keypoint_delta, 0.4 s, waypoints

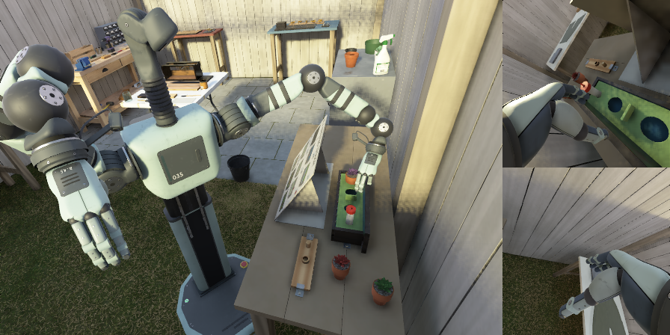R -243 298 271, 0 100 0, 54 0 -84, 81, tips 13 -10 103, 18 89 104, 3 90 105, -11 90 102. L 318 679 751, -1 100 1, 55 0 83, 62, tips 13 -2 105, 20 -77 106, 5 -76 105, -8 -34 55. Base. Camera 1693, -7 60 80, 99 12 0

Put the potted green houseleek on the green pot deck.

R499500500501500500501500500t500500500 L481519337474500506524500493t500500500i500500500m500500500r500500500 B500500500
